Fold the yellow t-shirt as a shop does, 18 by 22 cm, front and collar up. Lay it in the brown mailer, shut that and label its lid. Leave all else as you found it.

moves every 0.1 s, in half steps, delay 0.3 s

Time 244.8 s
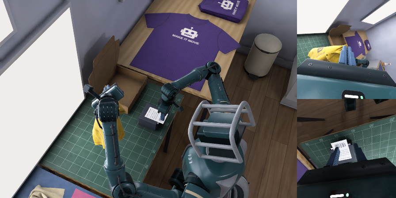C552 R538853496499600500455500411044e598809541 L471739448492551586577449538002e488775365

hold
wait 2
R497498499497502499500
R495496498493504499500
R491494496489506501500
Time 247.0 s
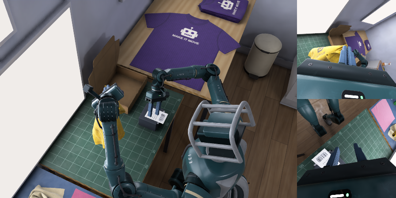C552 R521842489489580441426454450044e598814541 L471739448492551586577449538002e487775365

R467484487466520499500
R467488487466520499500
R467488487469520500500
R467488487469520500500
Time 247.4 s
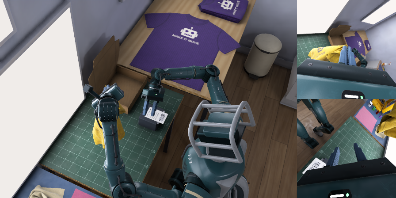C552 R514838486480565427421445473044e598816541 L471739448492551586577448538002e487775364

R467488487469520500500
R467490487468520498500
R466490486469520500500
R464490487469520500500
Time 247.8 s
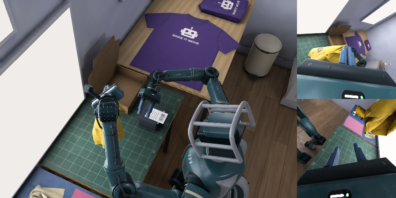C552 R507836484469546417418442498044e598820541 L471739448492551586577449538002e487775365

R465490488469518500500
R463490489466520499500
R465490488469520500500
R464492487469520500500
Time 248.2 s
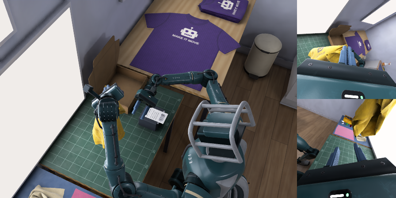C552 R500833481457527414419446523044e598825541 L471739448492551586577449538002e487775365

R464490487469520500500
R463492489466520499500
R463492489466520499500
R463492489468520498500
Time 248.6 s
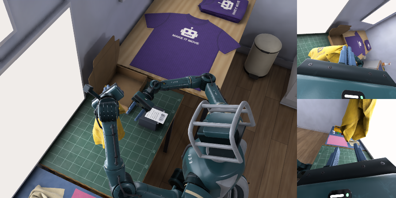C552 R492831479445507416424454546044e596831540 L471739448492551586577449538002e487775365

R464492487469520500500
R464492487469520500500
R465494488470518499500
R469494491473518500500
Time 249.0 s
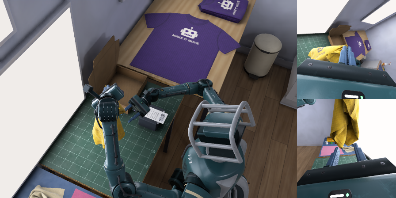C552 R484829477434488426431469566044e594839537 L471739448492551586577449538002e487775365

R471496492475516499500
R476496492478514500500
R479496493479512499500
R481498494484510499500
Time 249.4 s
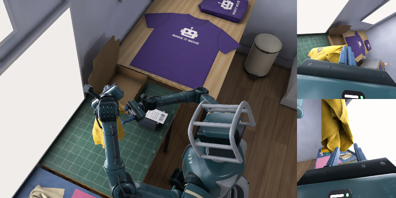C552 R478828474425474439441484579044e590851531 L471739448492551586577449538002e487775365

R484498495487508500500
R487498496489508501500
R491498496491506500500
R495500498
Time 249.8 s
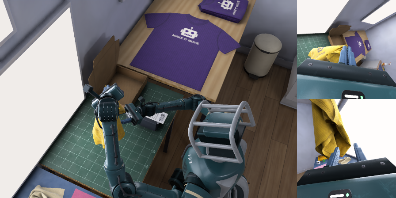C552 R473827473421467449447496585044e588860525 L471739448492551586577449538002e487775365

hold
hold
hold
R494496496
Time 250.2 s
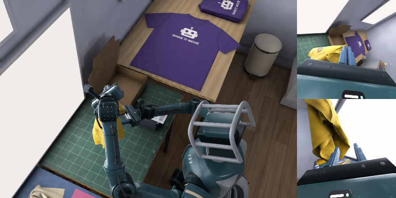C552 R471827473419464454450500587044e586865520 L471739448492551586577449538002e487775365

R486492489
R474490484
R468488480
R465486479
R465484479
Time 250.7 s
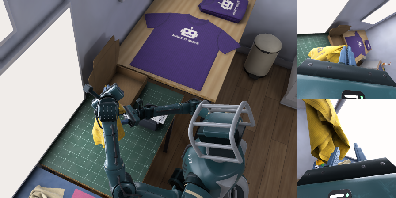C552 R469826472419464454450500587044e584864520 L471739448492551586577449538002e487775365

R465484479
R465486479
R465484479
R467486479
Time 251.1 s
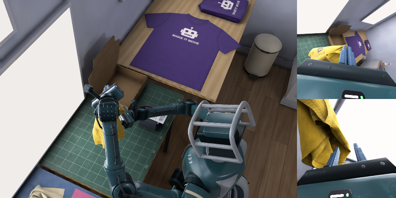C552 R462823467419464453450500587044e576863518 L471739448492551586577449538002e487775365

R473488482
R480492487
R488496495
hold
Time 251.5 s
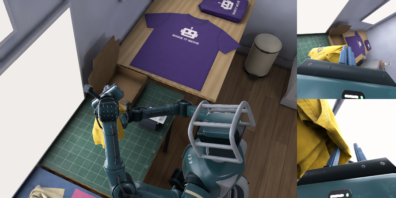C552 R455820463419464453450500587044e568860514 L471739448492551586577449538002e487775365

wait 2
R502500499500500500460
R500500500500500500460
R501500502500500500460
R500500500500500500465
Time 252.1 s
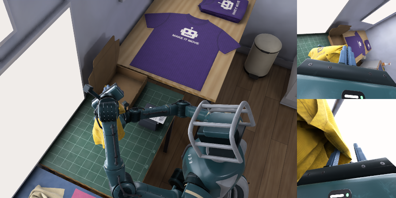C552 R453819462419464454450500587044e565859513 L471739448492551586577449538002e487775365

hold
hold
hold
hold
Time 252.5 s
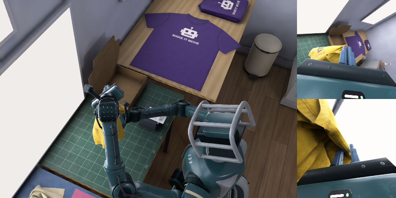C552 R453819462419464454450500587017e565859513 L471739448492551586577449538002e487775365

hold
hold
hold
hold
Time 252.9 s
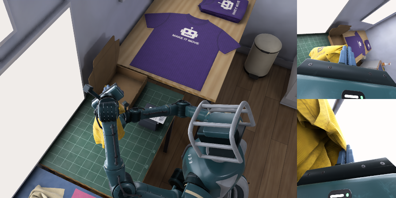C552 R453819462419464454450501587003e565859513 L471739448492551586577449538002e487775365

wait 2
R505500502502498499500 L498500496
R511500504504496498500 L496502491
R514498506504494496500 L493506486
R519498506504492496500 L491508482e496508478
R523496506506488495500 L490510476
R529496508507486492500 L488514472
R531494509509484491500e520432553 L485518470499500498500
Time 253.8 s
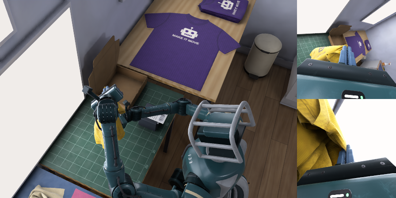C552 R455819462420466451448500585003e567857516 L470739447492551586577449538002e487776363

R535494512511482490500 L483520466
R538490512511480490500 L482522464
R539488512512480487500 L482524464
R537488511512480487500 L482526464
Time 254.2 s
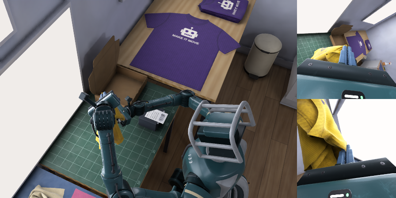C552 R460818463423473442440498580003e570847525 L467742441492551586577448538002e486779358

R537486511512480487500 L483528466
R534486510512478487500 L484530468
R532484511513478489500 L485530470
R530482510513478489500 L487530470
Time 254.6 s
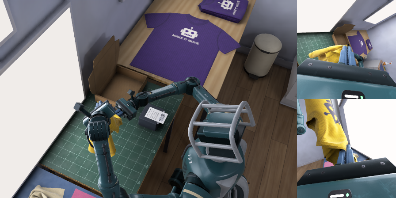C552 R468816466430484430429497571003e576830534 L464747434492551586577448538002e484784352

R528482511512480487500 L487532475
R525482510512482487500 L488532477500502500500
R521482510516486487500 L489532479501502502500
R518482509523492488500 L490534480503506505500
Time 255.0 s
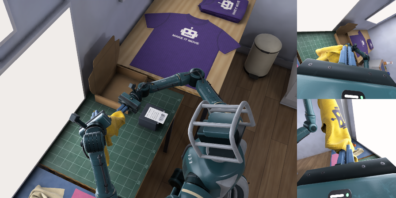C552 R475813468441496419419498559003e579817537 L460753427492551586577448538002e482790346

R516480510528500488500 L491536482504508507500
R513478513532504488500 L494538483503510510500e504532467
R513478513532506488500 L494538483503510510500
R513474513532506488500 L494540483504510509500
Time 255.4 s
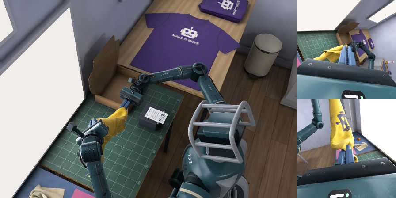C552 R480809469450511414414499550003e580807537 L458760423493550586578449536002e482797341

R513474512532506488500 L492542484504510509500
R511470513532504488500 L493542486503510510500
R512468514534504487500 L493544486503512510500
R510466515534506487500e505430466 L495548485504510507500
